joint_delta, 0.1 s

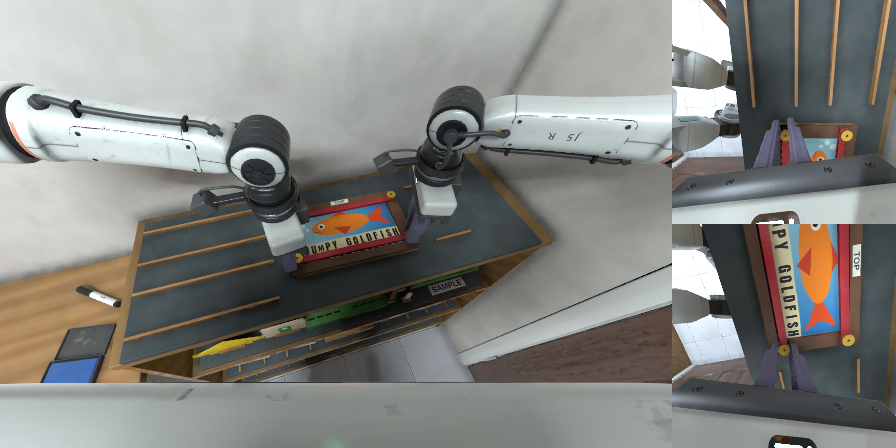R joints 92 38 -101 105 -92 82 161, 439 -160 46, 0 -3 -100, 100 -6 0, 20. L joints 95 29 -104 115 89 -80 -161, 371 92 47, 0 4 -100, 92 40 1, 15. Torso joints 319. Base. Head 0 54. Camera 143 0 486, 58 0 -81, 0 -100 0

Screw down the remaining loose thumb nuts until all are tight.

R499500505505507490502515 L496500505499499516495513 B500500500 E499500
